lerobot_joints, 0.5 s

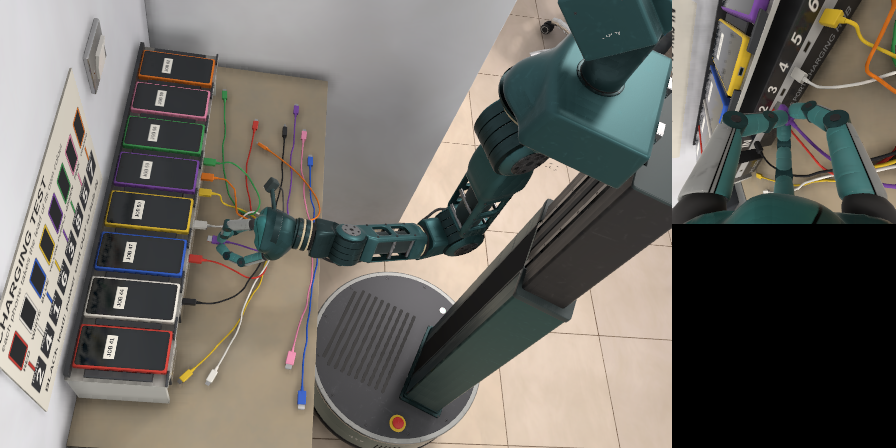R joints -43 -10 119 115 27 59, 472 232 92, 79 26 -55, -52 -18 -83, 6, tips 0 -4 146, 14 8 152, -13 8 152. Torso joints 663. Base. Camera 205 733 1228, 7 -49 -87, -89 -41 17
{"j1.pos": -42.9, "j2.pos": -9.9, "j3.pos": 119.5, "j4.pos": 115.4, "j5.pos": 27.1, "j6.pos": 58.7, "grip.pos": 4, "thumb_x.pos": 0.0, "thumb_y.pos": -3.6, "thumb_z.pos": 145.9, "index_x.pos": 13.5, "index_y.pos": 7.8, "index_z.pos": 152.0, "middle_x.pos": -13.2, "middle_y.pos": 7.6, "middle_z.pos": 152.0, "t1.pos": 663.2, "forward.pos": 0.0, "left.pos": 0.0, "turn_left.pos": 0.0}

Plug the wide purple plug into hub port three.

{"j1.pos": -38.8, "j2.pos": -6.6, "j3.pos": 115.8, "j4.pos": 131.0, "j5.pos": 26.7, "j6.pos": 44.7, "grip.pos": 0, "thumb_x.pos": 0.0, "thumb_y.pos": -3.1, "thumb_z.pos": 146.3, "index_x.pos": -2.6, "index_y.pos": -1.7, "index_z.pos": 142.8, "middle_x.pos": 3.2, "middle_y.pos": -2.0, "middle_z.pos": 141.5, "t1.pos": 663.2, "forward.pos": 0.1, "left.pos": 0.0, "turn_left.pos": 0.0}
